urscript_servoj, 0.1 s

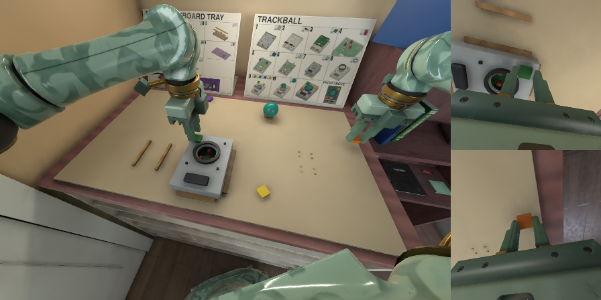R joints 145 95 -119 118 136 -126 95, 395 -471 46, 0 0 -100, -46 -89 0, 24. L joints 111 8 -84 85 135 -120 1, 517 -20 73, 0 0 -100, 88 -47 0, 28. Torso joints 187. Base. Head -16 51. Camera 210 -21 363, 60 -17 -78, -27 -96 0
servoj([2.5295, 1.6664, -2.0721, 2.0508, 2.3743, -2.1918, 1.6575]) # right
rq_move(199) # right
servoj([1.9317, 0.1335, -1.4654, 1.4859, 2.3561, -2.0879, 0.0164]) # left
rq_move(190) # left
set_torso([0.187])
set_base([0.000, 0.000, 0.0000])
set_head([-0.2770, 0.8931])

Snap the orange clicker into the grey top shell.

servoj([2.5184, 1.5818, -2.0005, 2.1092, 2.4937, -2.2355, 1.8225]) # right
rq_move(255) # right
servoj([1.9467, 0.1345, -1.4570, 1.4389, 2.3789, -2.1124, -0.0194]) # left
